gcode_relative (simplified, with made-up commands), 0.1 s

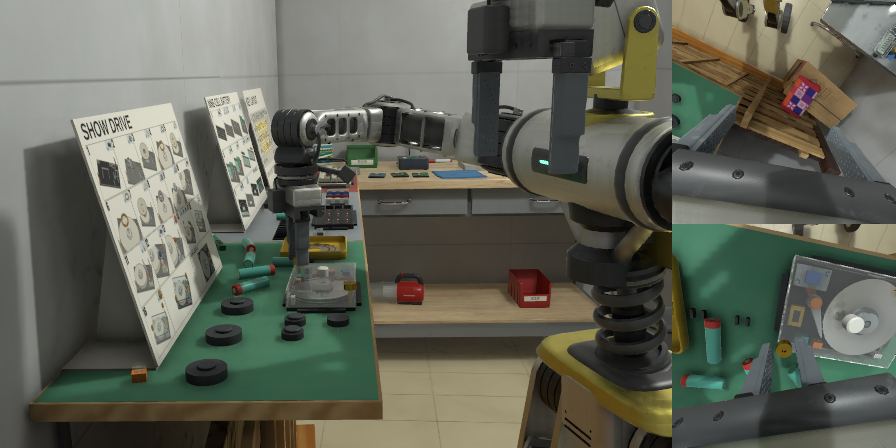R 382 -314 1056, 0 0 -100, -11 99 0, 27. L 310 240 1284, 0 0 -100, 0 100 0, 110. Base. Camera 608 734 1348, -26 -94 -22, -96 27 -2

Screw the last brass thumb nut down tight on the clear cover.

T1 G91 G1 X0.0 Y0.0 Z0.0 A0.0 B0.0 C0.5 S8.8
